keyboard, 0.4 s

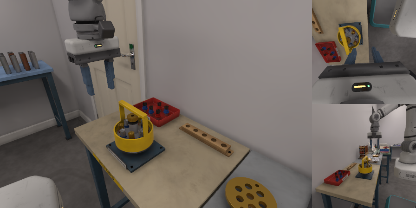R -145 173 419, 0 100 1, -73 0 -68, 46. Base. Camera 1243, -1 47 88, 100 1 0

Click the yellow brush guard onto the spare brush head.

esc
